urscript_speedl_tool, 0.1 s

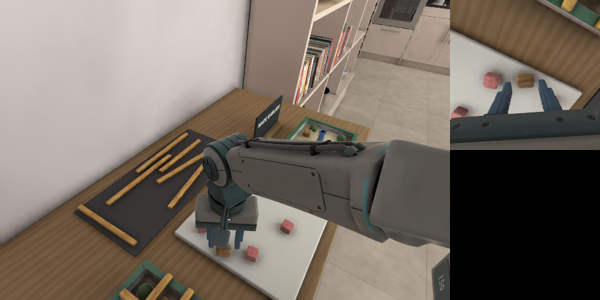R 20 482 306, 0 100 0, -100 0 3, 43. Base. Camera 537, 3 62 79, 100 -4 0

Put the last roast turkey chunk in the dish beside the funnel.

speedl(in_tool([0.001, 0.001, 0.075, 0.00, 0.00, 0.00]), a=5)
rq_move(156)
set_base([0.000, 0.000, 0.00])
